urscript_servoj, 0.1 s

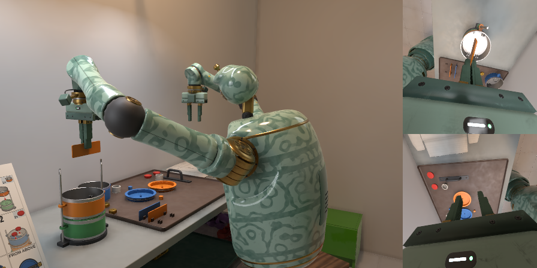R joints 150 59 -102 94 -129 153 64, 464 -354 307, -1 0 -100, -100 -1 1, 36. L joints 140 48 -99 84 -124 143 63, 529 316 287, -1 1 -100, 99 -15 -1, 2. Torso joints 202. Base. Camera -138 1113 462, 36 -92 -14, -93 -36 1
servoj([2.6095, 1.0270, -1.7794, 1.6456, -2.2453, 2.6744, 1.1140]) # right
rq_move(172) # right
servoj([2.4497, 0.8416, -1.7330, 1.4596, -2.1651, 2.4918, 1.0958]) # left
rq_move(251) # left
set_torso([0.202])
set_base([0.000, 0.000, 0.0000])

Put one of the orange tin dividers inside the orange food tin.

servoj([2.4231, 0.8554, -1.7175, 1.4857, -2.1665, 2.4681, 1.1262]) # left
rq_move(255) # left
set_base([0.000, 0.000, -0.0006])
